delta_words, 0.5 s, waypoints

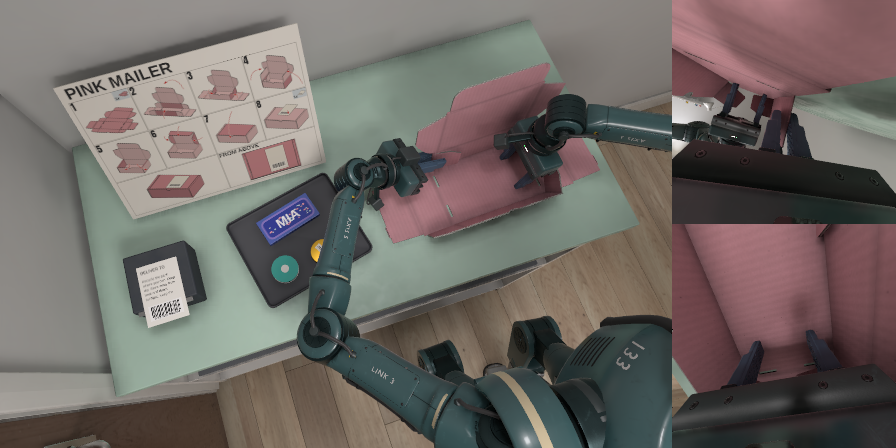R 376 943 418, -8 100 -3, -34 0 94, 60. L 210 921 430, 85 39 36, -44 14 89, 10. Base. Camera 958, 0 95 30, 100 0 0

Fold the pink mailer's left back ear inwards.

R down 16 tipnear 1 tipleft 1 open 1 L left 30 near 15 tipnear 4 ccw 7 open 27 B500500500
